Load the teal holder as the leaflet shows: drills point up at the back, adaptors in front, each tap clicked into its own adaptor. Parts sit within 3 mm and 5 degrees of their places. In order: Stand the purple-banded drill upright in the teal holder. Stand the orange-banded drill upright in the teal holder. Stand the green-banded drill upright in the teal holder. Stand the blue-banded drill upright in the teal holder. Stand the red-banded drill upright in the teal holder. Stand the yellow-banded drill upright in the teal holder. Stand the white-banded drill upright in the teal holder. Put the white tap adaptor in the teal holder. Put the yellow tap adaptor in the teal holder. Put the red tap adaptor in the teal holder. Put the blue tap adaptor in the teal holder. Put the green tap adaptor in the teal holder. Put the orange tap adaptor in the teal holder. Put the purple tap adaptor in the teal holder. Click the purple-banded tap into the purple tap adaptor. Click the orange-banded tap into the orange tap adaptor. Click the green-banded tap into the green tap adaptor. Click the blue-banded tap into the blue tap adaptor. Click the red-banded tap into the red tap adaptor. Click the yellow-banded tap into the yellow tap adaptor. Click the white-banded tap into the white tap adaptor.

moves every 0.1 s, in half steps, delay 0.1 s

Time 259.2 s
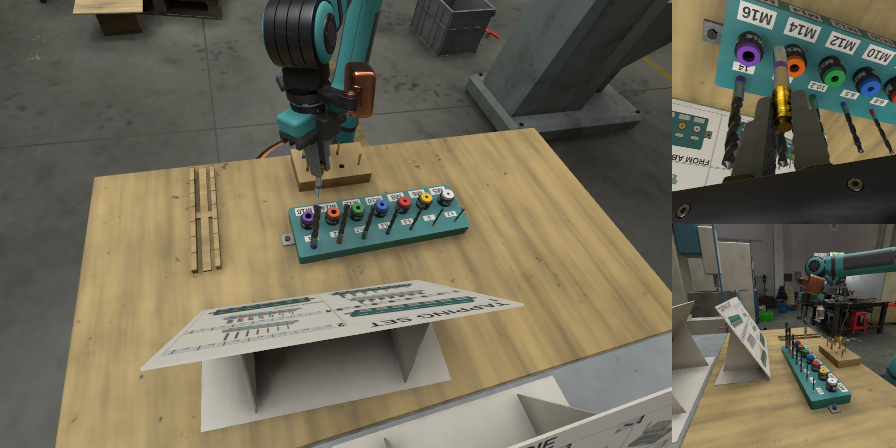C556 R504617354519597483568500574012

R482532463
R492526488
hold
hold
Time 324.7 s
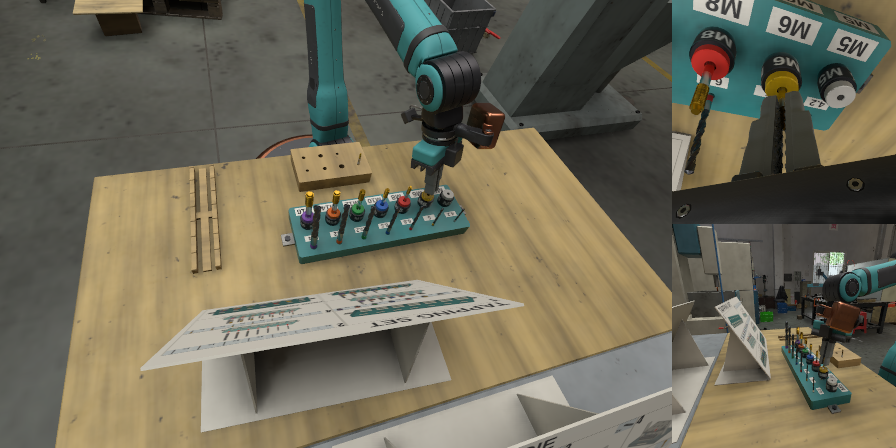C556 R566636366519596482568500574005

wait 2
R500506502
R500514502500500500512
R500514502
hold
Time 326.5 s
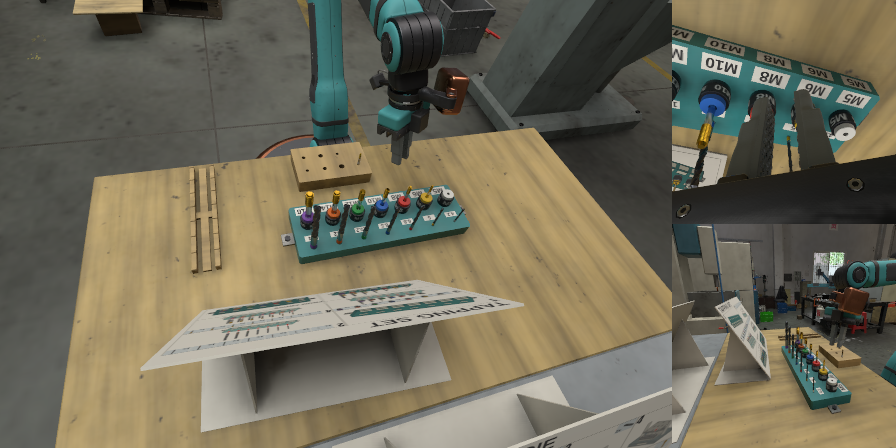C556 R548628379517598485568500574017

R396516581
R410524570505500507500
R438536549
R464540528
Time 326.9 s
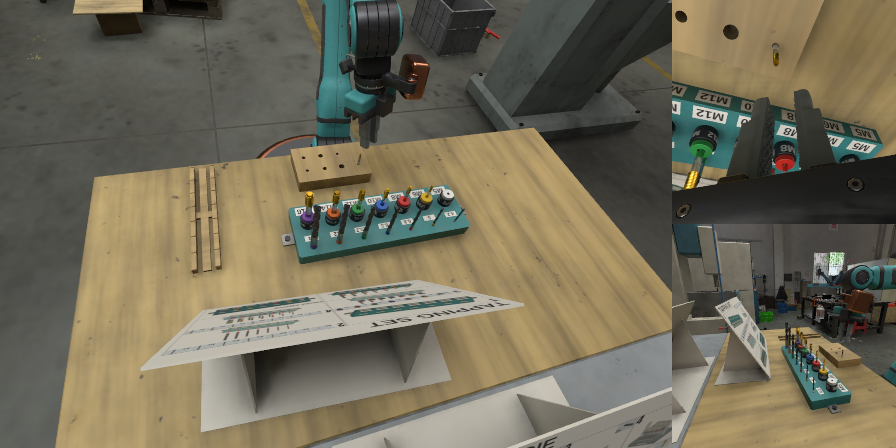C556 R530630393513598488567500574017

R483534511
hold
hold
hold
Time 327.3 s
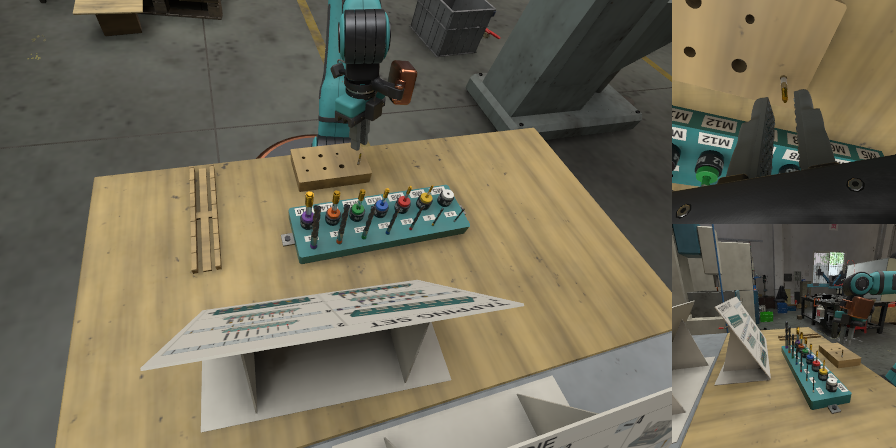C556 R527635395512599489568500574017

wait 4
R500500498
hold
hold
R508510492
R514522486
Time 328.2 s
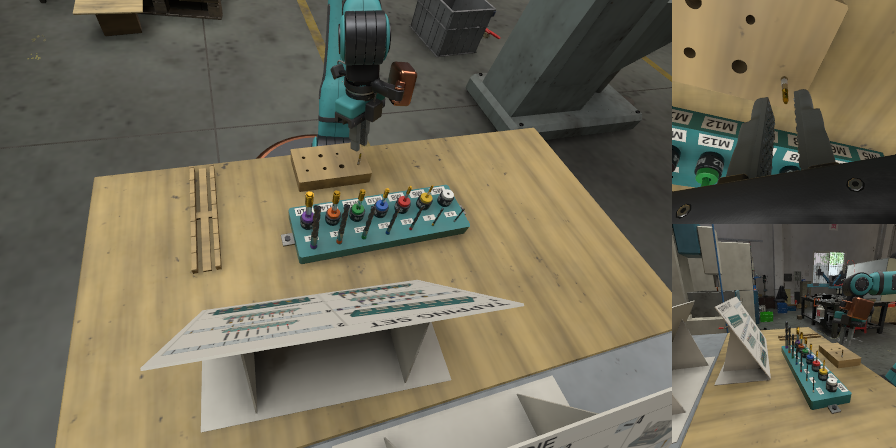C556 R527635395512599489568500574017

R514534486
R510538490
R504538496
R502534498
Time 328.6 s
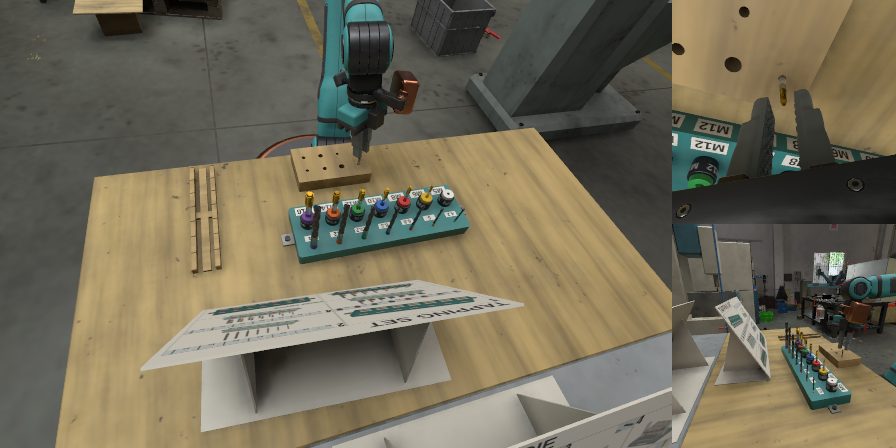C556 R529639393512599489568500574017

R500524500
hold
hold
R498502500500500502483
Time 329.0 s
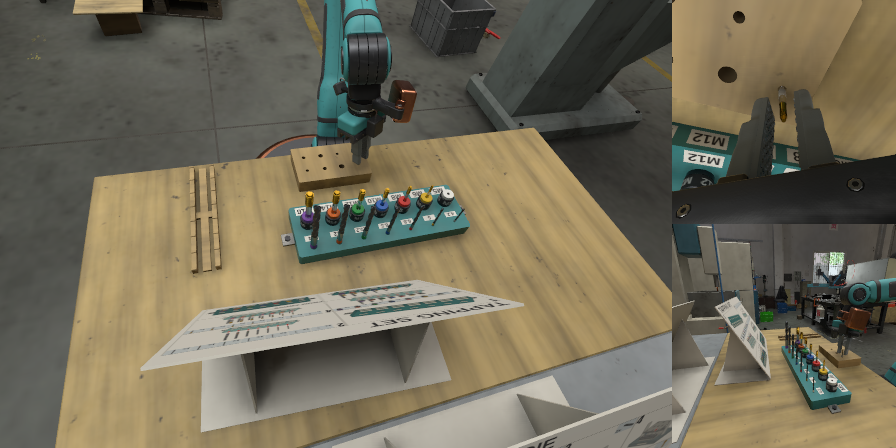C556 R530644393512599489568500574017

hold
hold
hold
hold
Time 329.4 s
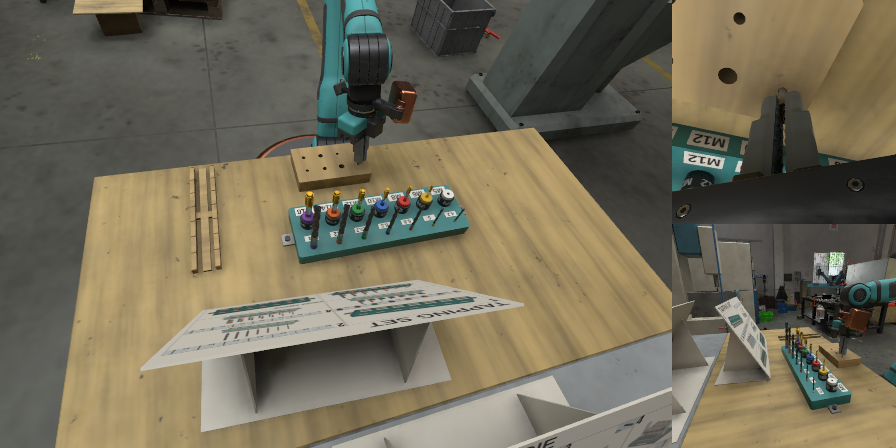C556 R529644393511599489568501574004

hold
R500478500
R500454500
R500432498
R506424496
R531432485
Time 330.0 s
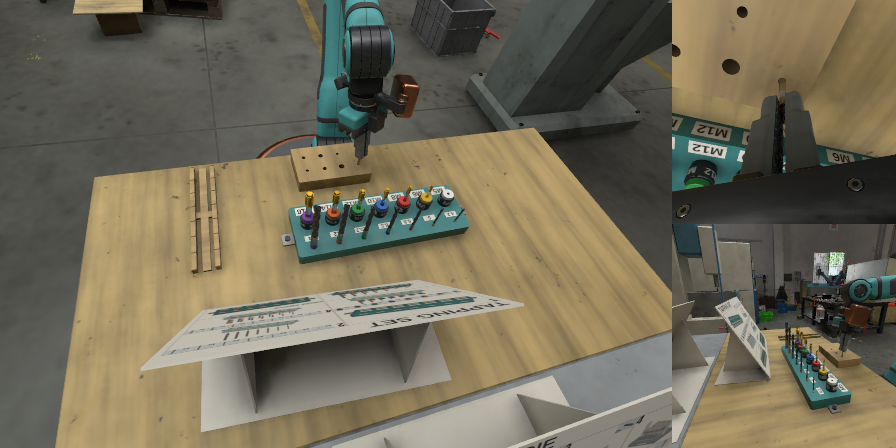C556 R529640393511599489568501574004

R561444470
R592458454
R613468445
R628476441
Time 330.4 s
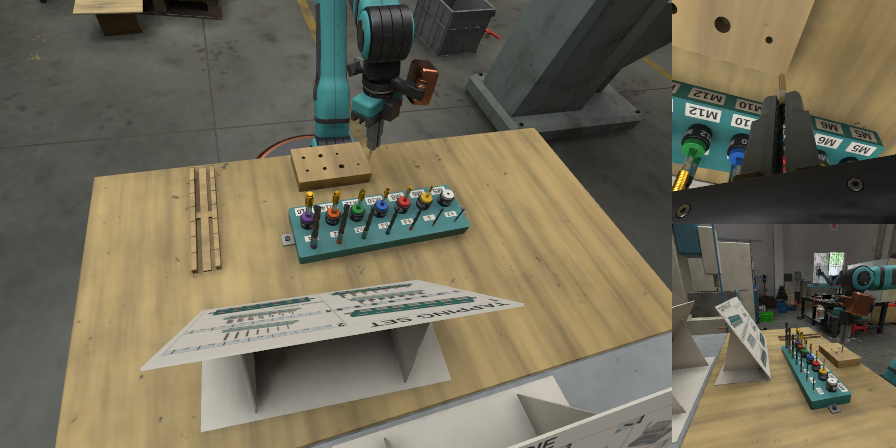C556 R536630389510599489568501574004

R635478437
R639482436
R641484436500500496500
R637490438
